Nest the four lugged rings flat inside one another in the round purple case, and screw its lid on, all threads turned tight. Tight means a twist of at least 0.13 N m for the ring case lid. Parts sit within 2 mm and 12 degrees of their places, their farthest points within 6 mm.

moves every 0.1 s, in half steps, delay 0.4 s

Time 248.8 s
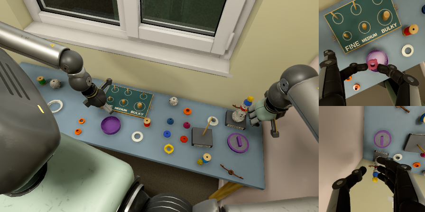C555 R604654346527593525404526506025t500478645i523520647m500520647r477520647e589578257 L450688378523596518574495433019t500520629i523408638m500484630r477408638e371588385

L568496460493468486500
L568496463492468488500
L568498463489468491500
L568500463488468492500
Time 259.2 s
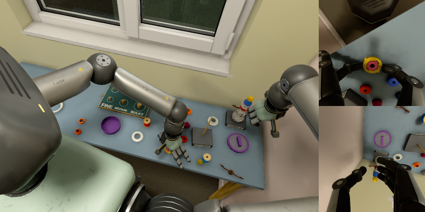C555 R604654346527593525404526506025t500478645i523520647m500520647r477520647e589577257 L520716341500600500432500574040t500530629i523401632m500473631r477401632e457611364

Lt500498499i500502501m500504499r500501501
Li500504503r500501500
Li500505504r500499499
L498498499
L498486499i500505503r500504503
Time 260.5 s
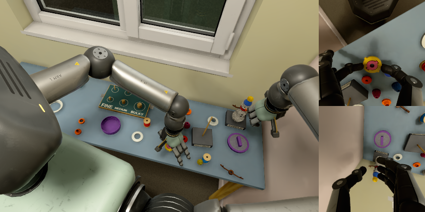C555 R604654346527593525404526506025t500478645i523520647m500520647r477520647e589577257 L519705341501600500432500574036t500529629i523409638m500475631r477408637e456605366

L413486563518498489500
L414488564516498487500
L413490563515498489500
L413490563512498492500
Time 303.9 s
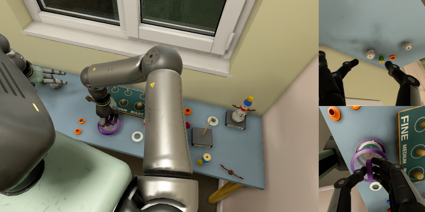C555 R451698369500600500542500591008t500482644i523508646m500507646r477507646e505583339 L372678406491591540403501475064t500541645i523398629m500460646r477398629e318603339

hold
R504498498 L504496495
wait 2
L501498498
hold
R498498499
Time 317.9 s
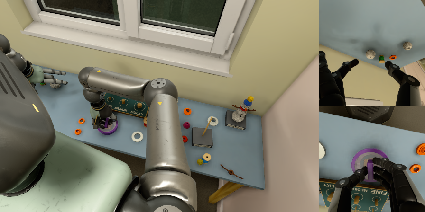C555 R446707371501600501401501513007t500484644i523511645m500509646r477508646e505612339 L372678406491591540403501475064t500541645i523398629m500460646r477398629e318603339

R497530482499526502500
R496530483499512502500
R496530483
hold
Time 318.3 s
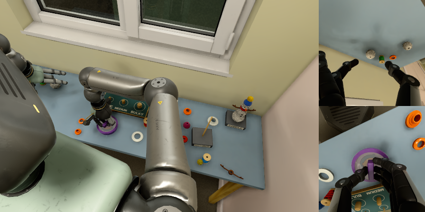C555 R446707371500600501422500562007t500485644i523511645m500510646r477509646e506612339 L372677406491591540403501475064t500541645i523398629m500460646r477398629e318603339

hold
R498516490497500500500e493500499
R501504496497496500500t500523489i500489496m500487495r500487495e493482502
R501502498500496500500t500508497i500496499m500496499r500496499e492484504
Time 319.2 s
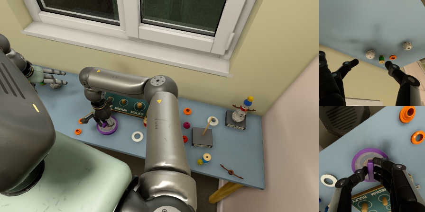C555 R446707371500600500424500566008t500484644i523511646m500510646r477510646e505609339 L372678406491591540403501475064t500541645i523398629m500460646r477398629e318603339

R501482498t500496500i500506500m500506500r500506500
R503472497t500490501i500511500m500511500r500512500e497474503
R505460494506496502500t500486501i500513501m500514500r500514500e513456503
R508450491513490506500t500486501i500514501m500514500r500514500e536452501
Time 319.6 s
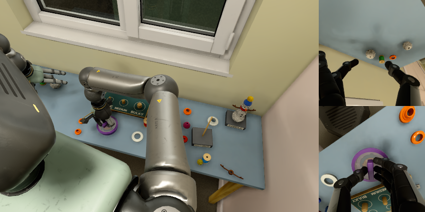C555 R446707371500600500425500566012t500482644i523512646m500512646r477512647e506609339 L372677406491591540403501475064t500541645i523398629m500460646r477398629e318603339

R515444489519484508500t500487500i500513500m500513500r500513500e558462497
R522442487523482509500t500487500i500513500m500513500r500513500e567466492
R526442485525482511500t500490500i500510500m500510500r500510500
R527442484525482511500t500494500
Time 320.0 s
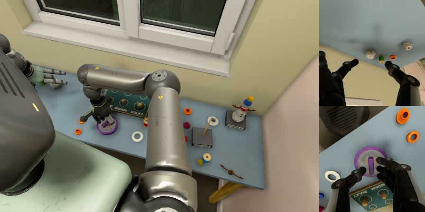C555 R446699371499600503423497564032t500473645i523523646m500523646r477523647e510600340 L372677406491591540403501475064t500541645i523398629m500460646r477398629e318602339

R524452484522484508500t500498500
R522462487517486504500
R515474489513490503500
R512484492509494502500
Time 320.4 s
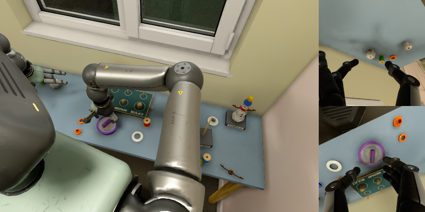C555 R450688369491598518417483553057t500461645i523536647m500536647r477536647e522595338 L372677406491591540403501475064t500541645i523398629m500460646r477398629e318603339

R507492495
hold
hold
hold
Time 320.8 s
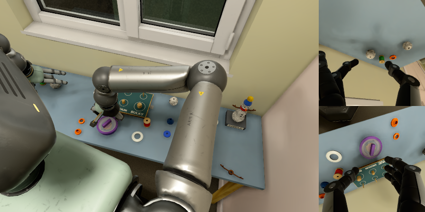C555 R454680367484594531413472541062t500459645i523539647m500538646r477539647e534590334 L372677406491591540403501475064t500541645i523398629m500460646r477398629e318603339

hold
hold
hold
hold
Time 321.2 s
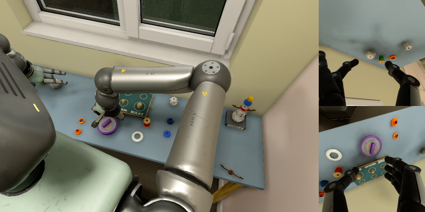C555 R455679367484593532413471540062t500459645i523539647m500538646r477539647e535590334 L372678406491591540403501475064t500541645i523398629m500460646r477398629e318603339

hold
hold
hold
hold
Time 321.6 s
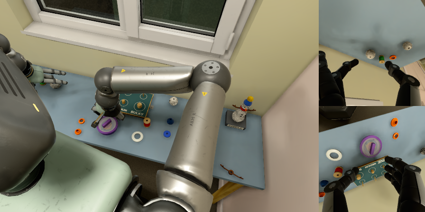C555 R455679367484593532413471540062t500459645i523539647m500538646r477539647e535590334 L372678406491591540403501475064t500541645i523398629m500460646r477398629e318603339

hold
hold
hold
hold
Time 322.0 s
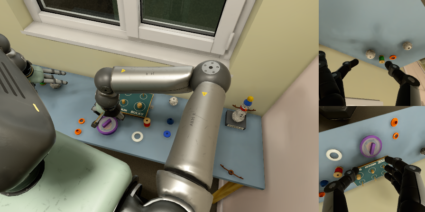C555 R455679367484593532413471540062t500459645i523539647m500538646r477539647e535590334 L372678406491591540403501475064t500541645i523398629m500460646r477398629e318603339

done
